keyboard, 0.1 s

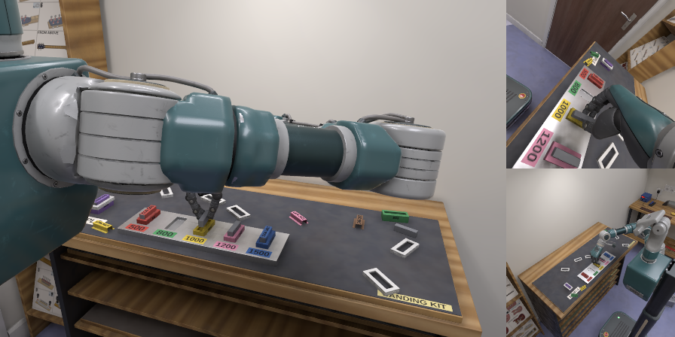R -103 388 742, 1 100 0, -95 0 32, 8, tips 14 33 125, 24 55 126, 6 57 125, -10 41 58, -22 41 52. Base. Camera 456, 0 36 93, 100 -1 0

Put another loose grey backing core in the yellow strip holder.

> x8
